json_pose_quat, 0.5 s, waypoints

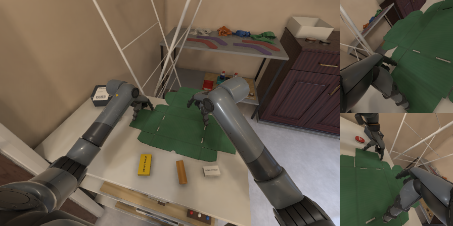R 603 43 927, 4 3 -100, 73 69 5, 71, tips 17 -13 122, 29 105 124, 6 43 75, -13 40 67. L 633 331 817, -6 2 -100, -92 38 7, 71, tips 17 13 122, 29 -106 123, 6 -44 75, -13 -40 67. Base. Head 17 45. Camera 128 24 1384, 68 21 -70, 29 -96 0
{"right": {"position": [0.603, 0.043, 0.927], "rotation": [0.013, 0.395, 0.918, 0.023], "gripper": 0.071, "thumb": [0.017, -0.013, 0.122], "index": [0.029, 0.105, 0.124], "middle": [0.006, 0.043, 0.075], "ring": [-0.013, 0.040, 0.067]}, "left": {"position": [0.633, 0.331, 0.817], "rotation": [0.021, 0.557, -0.830, -0.025], "gripper": 0.071, "thumb": [0.017, 0.013, 0.122], "index": [0.029, -0.106, 0.123], "middle": [0.006, -0.044, 0.075], "ring": [-0.013, -0.040, 0.067]}, "base": [0.000, 0.000, 0.000], "head": [0.299, 0.782]}

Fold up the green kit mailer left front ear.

{"right": {"index": [0.029, 0.105, 0.123], "middle": [0.006, 0.044, 0.075]}, "left": {"position": [0.632, 0.331, 0.817], "rotation": [0.021, 0.557, -0.830, -0.026], "gripper": 0.069, "index": [0.028, -0.100, 0.125], "ring": [-0.013, -0.040, 0.068]}}
